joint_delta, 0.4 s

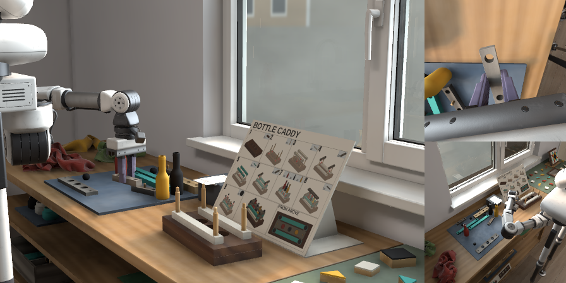R joints -81 100 78 139 74 91 17, 542 53 102, -1 1 -100, -97 -24 1, 22. Torso joints 586. Base. Camera -249 -1573 538, 55 82 -18, 83 -56 0

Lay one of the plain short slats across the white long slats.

R675576489459439460212478 B500500500
